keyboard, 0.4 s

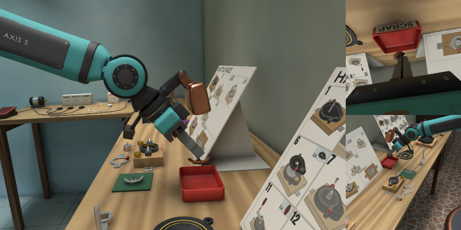R 44 194 529, 63 77 8, -13 0 99, 2. Camera 284, -1 20 98, 100 5 0

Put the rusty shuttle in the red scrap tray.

> f6 x2
